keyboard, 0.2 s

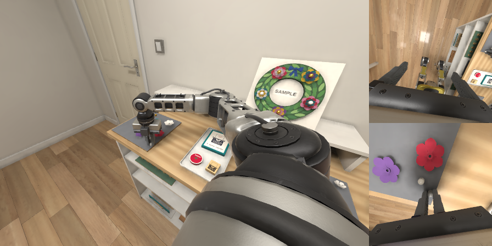R -160 421 438, -1 100 -1, 100 1 -7, 13. L -349 51 20, 0 100 0, 56 0 83, 110. Base. Head -56 35. Camera 446, 0 57 82, 100 0 0

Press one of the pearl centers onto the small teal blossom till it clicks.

R> r25 x12
